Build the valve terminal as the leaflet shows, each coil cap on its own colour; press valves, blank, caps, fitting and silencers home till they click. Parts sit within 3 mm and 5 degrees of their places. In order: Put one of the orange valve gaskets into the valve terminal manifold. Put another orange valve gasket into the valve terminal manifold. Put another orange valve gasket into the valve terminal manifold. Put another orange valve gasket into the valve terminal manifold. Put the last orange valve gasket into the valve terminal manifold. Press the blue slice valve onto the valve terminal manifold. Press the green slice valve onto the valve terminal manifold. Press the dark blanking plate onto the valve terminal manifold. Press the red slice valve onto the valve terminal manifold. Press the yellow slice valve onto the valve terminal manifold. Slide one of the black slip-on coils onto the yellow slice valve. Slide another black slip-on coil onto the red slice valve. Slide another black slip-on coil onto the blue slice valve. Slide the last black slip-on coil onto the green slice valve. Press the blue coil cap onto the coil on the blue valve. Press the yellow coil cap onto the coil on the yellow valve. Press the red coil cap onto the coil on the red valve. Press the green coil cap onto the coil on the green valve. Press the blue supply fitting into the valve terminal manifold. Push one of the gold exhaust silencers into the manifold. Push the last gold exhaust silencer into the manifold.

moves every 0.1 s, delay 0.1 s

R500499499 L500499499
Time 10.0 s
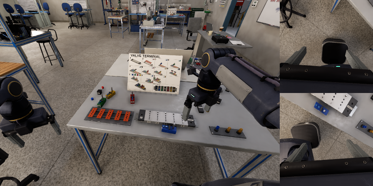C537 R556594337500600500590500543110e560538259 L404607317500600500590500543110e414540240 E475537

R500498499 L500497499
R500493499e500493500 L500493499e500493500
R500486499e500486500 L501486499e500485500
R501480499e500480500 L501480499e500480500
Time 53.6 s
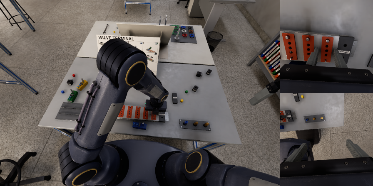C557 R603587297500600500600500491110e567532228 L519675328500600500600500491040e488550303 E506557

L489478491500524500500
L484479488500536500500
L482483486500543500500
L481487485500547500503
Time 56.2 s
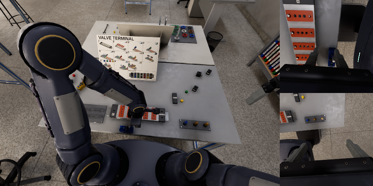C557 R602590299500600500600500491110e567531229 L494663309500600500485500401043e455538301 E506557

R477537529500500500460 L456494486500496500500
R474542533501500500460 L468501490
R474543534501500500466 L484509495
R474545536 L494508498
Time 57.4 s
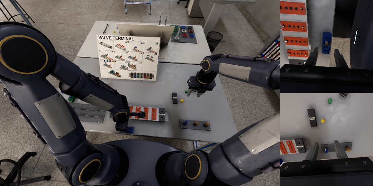C557 R570647343500600499600500491043e588541279 L479663304500600500489500401043e445535295 E506557

R476545533
R479545529
R484543523e493531540
R491533513e496524526
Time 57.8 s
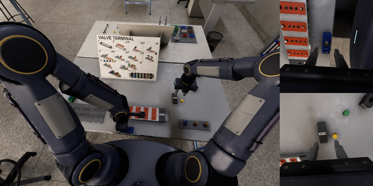C557 R560667356500600499600500491043e585554301 L479663304500600500489500401043e445535294 E506557

R497521504e498514514
R500509500
hold
R500500500
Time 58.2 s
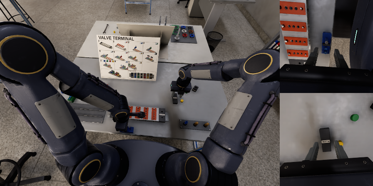C557 R558675358500600500600500491043e584561309 L479664304500600500489500401043e445535294 E506557

hold
L500502499
R500499499 L500512499
L500523500
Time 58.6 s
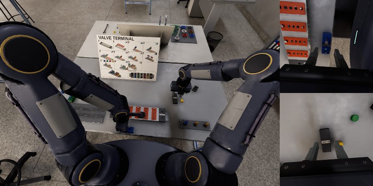C557 R559675359500600500600500491043e584561309 L479666304500600500489500401043e448536297 E506557

L500531500
L500535499
L500528498
L500515499501499500460
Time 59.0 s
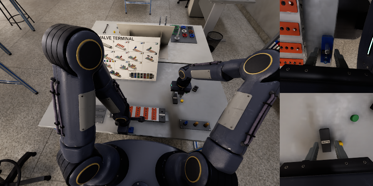C557 R558675359500600500600500491043e584561309 L479680304500600499489499401043e470543304 E506557

L499506499501499500460
L499502499500500500460
hold
L499499500500500500470
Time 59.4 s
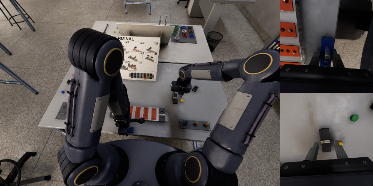C557 R559675359500600500600500491043e584561309 L479681304500600500489500401030e475544304 E506557

hold
hold
L500493499
L499486500500498500500
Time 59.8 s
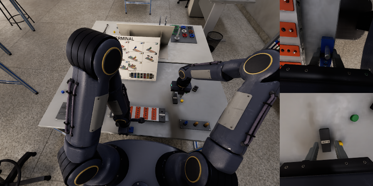C557 R558675359500600500600500491043e584561309 L479681304499600500489500401030e474544304 E506557

L497479504500487500500
L496475509500474500500
L495476515500464500500
L493482520500457500500
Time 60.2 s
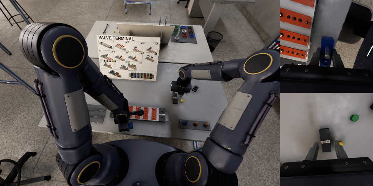C557 R559675359500600500600500491043e584561309 L478670309499600500524500403030e453538301 E506557

L493488524500453500500
L492492526500453500500
L491494527501453500500
L491496526501455500500
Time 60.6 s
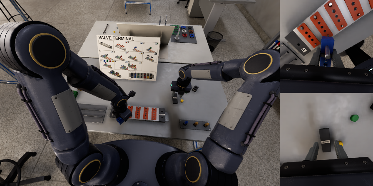C557 R559675359500600500600500491043e584561309 L474667320500600500582500443030e449537298 E506557

L491499527500459500500
L491502527500465500500
L493506520501479500500
L496509510501493500500
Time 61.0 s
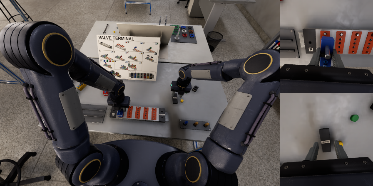C557 R559675359500600500600500491043e584561309 L471667330500600499599500488030e450538301 E506557

L498506503
L500502500
hold
hold
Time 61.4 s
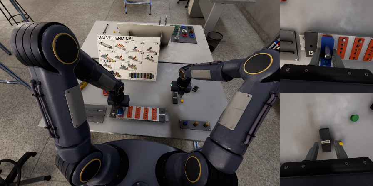C557 R559675359500600500600500491043e584561309 L470670332500600500600500491030e451540304 E506557

L499503499
L499506498
L500507498
L500506499
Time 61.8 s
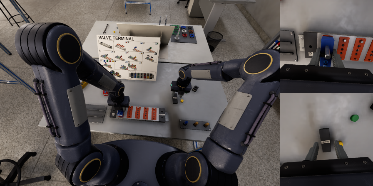C557 R559675359500600500600500491043e584561309 L470672332500600500600500491030e452541305 E506557

L500505499
L500504499
hold
hold
